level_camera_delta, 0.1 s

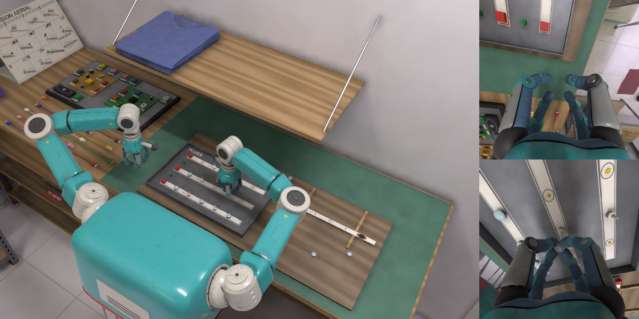R -6 1235 1055, 0 100 0, 99 0 -12, 12, tips 0 -12 122, 13 0 122, 0 13 122, -12 0 122. L -347 1169 1129, 0 100 -1, 39 0 -92, 29, tips 0 21 123, 21 0 123, 0 -21 123, -21 0 123. Base. Camera 2116, 2 71 70, 100 -3 0

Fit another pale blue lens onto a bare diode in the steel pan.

R498500502500500500488t500507496i489500494m500488494r511500494 L500500500500500500501t500500500i500500500m500499500r500500500 B500500500
